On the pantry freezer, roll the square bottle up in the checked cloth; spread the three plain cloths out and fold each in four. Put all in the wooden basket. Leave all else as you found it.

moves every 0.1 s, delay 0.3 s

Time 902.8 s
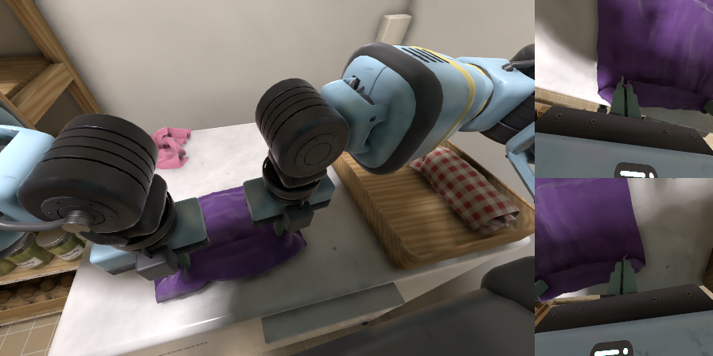C548 R507585296499600506594499535002e583532314 L467585282498600505594500535002e394525262

R493501516499498499500 L494501513499498500500
R493501516499498500500 L495501513498498500500
R493501516499498500500 L494501513498498499500
R493501516498498500500 L494501513499498499500
R493502516499498500500 L494501513499498500500
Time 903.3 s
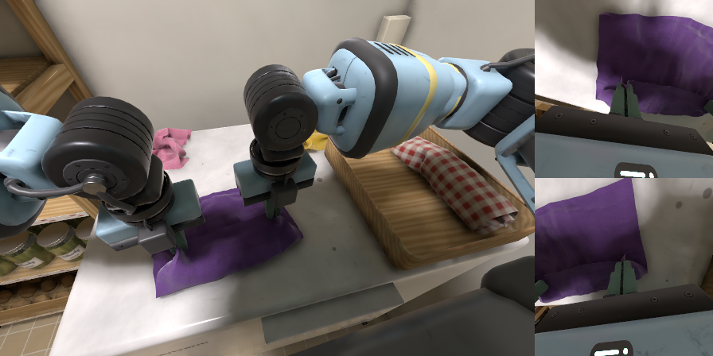C548 R503586305500600503592499538002e580534314 L464586289499600503593500538002e393527262

R493502515499498500500 L494502513499498500500
R493502515500498500500 L494503513
R493503516e492500501 L494504513500498500500
R493505516500499500500e491499501 L494505513
R493506515500499500500 L494506513500499500500
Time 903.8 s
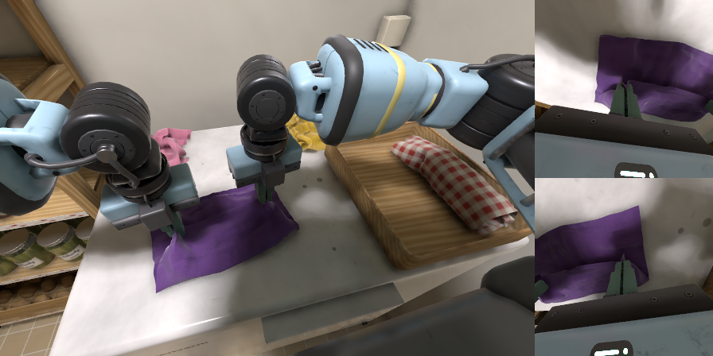C548 R500586313500600501591500542002e577535315 L461586296500600500591500541002e392528262

R493507514500499500500 L494506513501499500500e501502501
R494508514500498500500 L494507513501498500500e501502501
R494508513 L495508511e501502501
R495508511 L495508510500499500500
R496506509501499500500 L496506508
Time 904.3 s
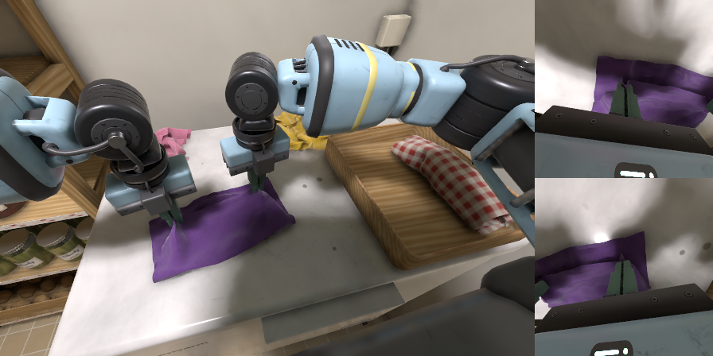C548 R495589322500600500590500544002e572536315 L457589304500600500590500544002e393530263

R498505506 L497504505
R499502503 L499502503
hold
L500500500
hold
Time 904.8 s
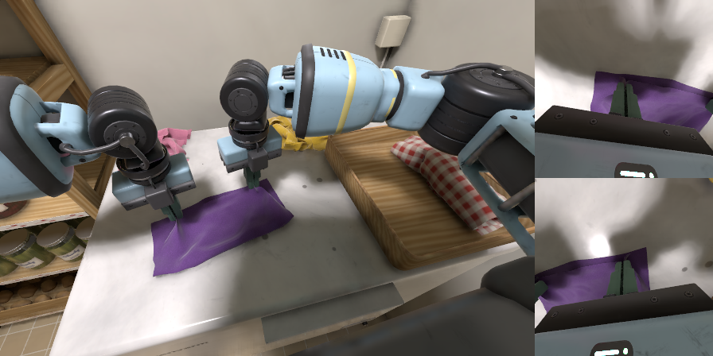C548 R493593328500600501589499546002e569538316 L455593308500600500589500545002e393532263

hold
R500502500499500500500 L500502500
R500504500499500500514 L500504500499499500514
R503505501 L497505498
R507503503500500500524 L493503496500500500522
R509501504 L492501496
R508500504500500500518 L492500496500500500518
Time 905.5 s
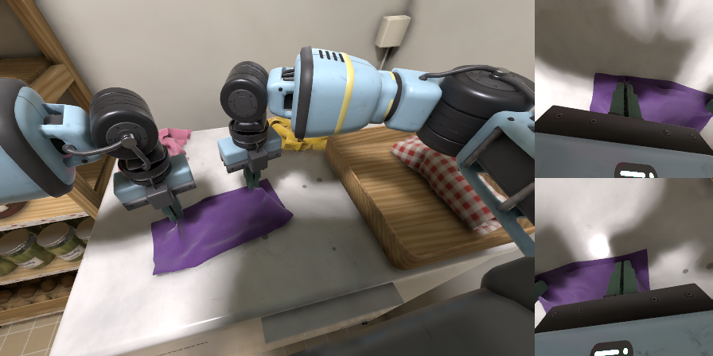C548 R492594328500600500589500546008e569539316 L455594309500600500589500546010e393533264

R508501504 L492500496
R508501504 L492500496
hold
L498500499
hold
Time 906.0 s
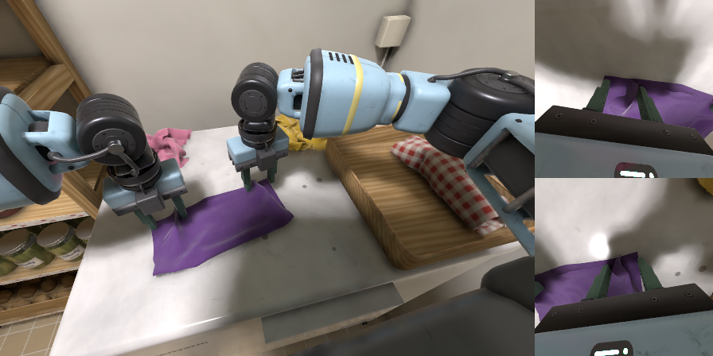C548 R497595330500600500589500546048e573539316 L451595307500600500589500546048e390533261

hold
hold
R502492500 L500493500
R502484501500501501500 L500486500
R502479501 L498479500500498500500
